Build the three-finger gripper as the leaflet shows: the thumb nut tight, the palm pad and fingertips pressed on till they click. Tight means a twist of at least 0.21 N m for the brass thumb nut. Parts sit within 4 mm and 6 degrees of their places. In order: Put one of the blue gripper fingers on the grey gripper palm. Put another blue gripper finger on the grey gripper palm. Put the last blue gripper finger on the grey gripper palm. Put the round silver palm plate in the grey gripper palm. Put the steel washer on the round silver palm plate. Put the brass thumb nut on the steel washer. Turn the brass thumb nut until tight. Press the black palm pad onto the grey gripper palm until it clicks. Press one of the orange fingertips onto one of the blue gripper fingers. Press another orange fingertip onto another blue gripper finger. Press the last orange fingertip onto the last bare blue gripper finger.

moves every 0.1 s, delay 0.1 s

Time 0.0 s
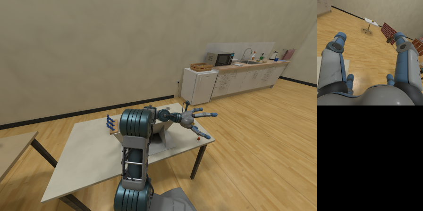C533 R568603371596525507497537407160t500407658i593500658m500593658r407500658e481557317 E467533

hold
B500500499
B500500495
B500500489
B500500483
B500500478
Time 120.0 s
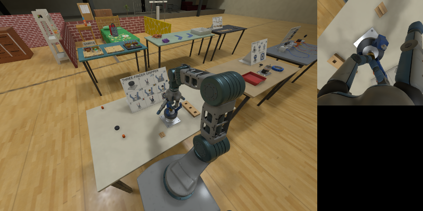C546 R523636382500600500460500592000t500493658i621500641m500509658r380500641e549547319 E476547

R498505501500559500500
R499505501500559500500
R499505501500560500500e501502502
R499505501500560501500
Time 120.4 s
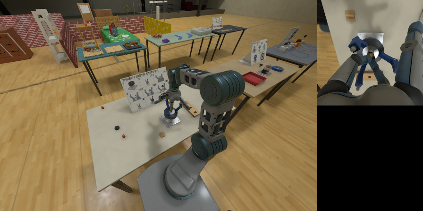C546 R523636382500600500544500590000t500493658i621500641m500509658r380500641e548547319 E476547

R499505501500560501500
R499505501500560500500
R499505501500559500500
R500505501500559500500
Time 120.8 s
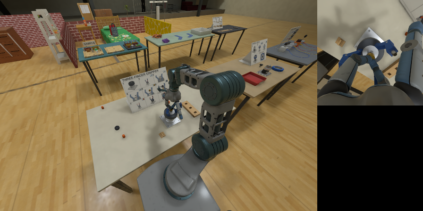C546 R522636382500600500597500524000t500494658i621500641m500509658r380500641e548546319 E476547

R500505501500560500500
R500505501500560500500
R500505501500560500500
R500505501500551500500
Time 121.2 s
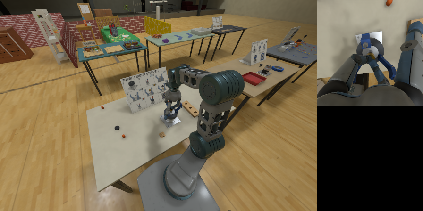C546 R522636382500600500581500442000t500494658i621500641m500509658r380500641e547546319 E476547

R500505501500529500500
hold
hold
R500499500500476500500e504502500
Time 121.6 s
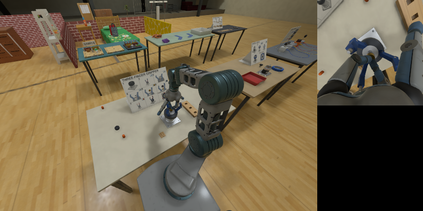C546 R522636382500600500564500423000t500494658i621500641m500509658r380500641e546545319 E476547

R500494500500452500500
R501494500500441500500
R500497500500441500500
R499500501500441500500
